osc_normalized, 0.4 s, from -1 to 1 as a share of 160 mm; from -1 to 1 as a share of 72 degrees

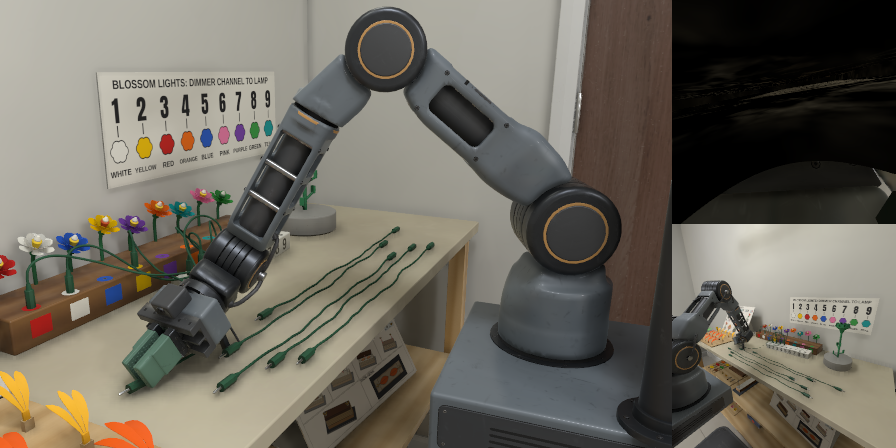R 499 296 24, 16 87 -47, -98 19 1, 10. Base. Camera 51 790 366, 37 -89 -25, -92 -38 0

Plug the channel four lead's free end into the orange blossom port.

[0.162, -0.198, 0.363, -0.120, 0.003, 0.190, 1.00, 0.000, 0.000, 0.000]
